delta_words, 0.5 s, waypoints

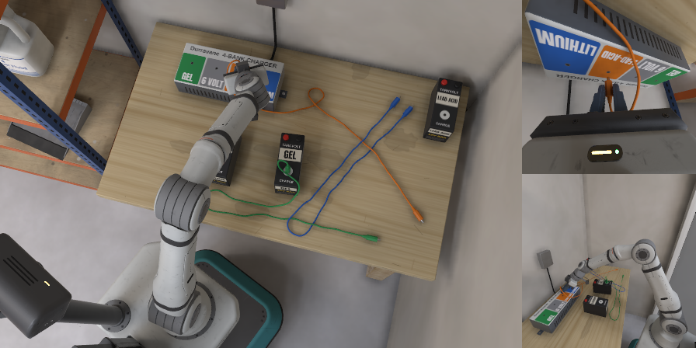R -135 1418 715, -20 72 67, -96 -1 -27, 14. Base. Camera 1538, -5 96 28, 100 6 0

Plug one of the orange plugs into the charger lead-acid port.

R left 2 down 14 away 2 tipaway 0 close 13 B500500500
